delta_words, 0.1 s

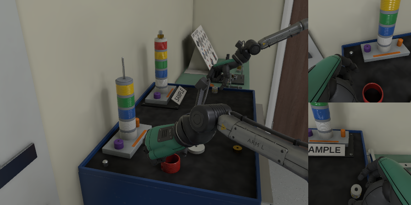R 254 433 1117, -31 86 -40, -78 1 62, 28, tips 15 17 124, 15 76 126, 6 44 74, -10 41 66, -22 39 59. L 16 396 573, 9 86 49, 98 0 -18, 49, tips 15 -3 125, 15 -90 126, 6 -44 74, -10 -40 66, -21 -39 60. Base. Camera 461, -1 41 91, 100 3 0

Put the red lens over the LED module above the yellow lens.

R down 8 near 2 tipaway 0 close 6t500504500i500494500m500500500r500500500l500500500 L right 0 close 1t500500500i500500500m500500500r500500500l500500500
